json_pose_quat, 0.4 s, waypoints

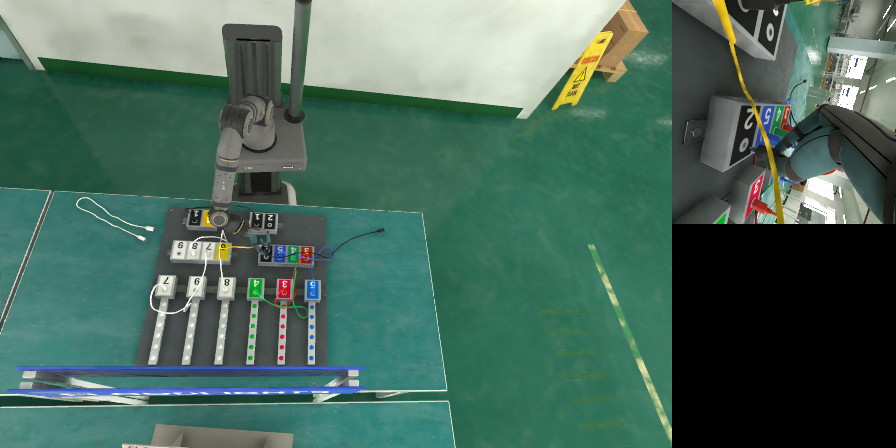R 533 -1 80, 69 27 -67, -40 92 -4, 3, tips 14 29 105, 13 50 105, 6 38 52. Base. Camera 1087 -18 1366, -44 20 -88, 14 98 15
{"arm": {"position": [0.533, -0.001, 0.080], "rotation": [0.403, -0.192, 0.892, 0.065], "gripper": 0.003, "thumb": [0.014, 0.029, 0.105], "index": [0.013, 0.050, 0.105], "middle": [0.006, 0.038, 0.052]}, "base": [0.000, 0.000, 0.000]}

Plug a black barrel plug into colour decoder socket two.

{"arm": {"position": [0.534, -0.001, 0.075], "rotation": [0.388, -0.190, 0.899, 0.070], "gripper": 0.000, "thumb": [0.014, 0.036, 0.103], "index": [0.014, 0.043, 0.103]}}
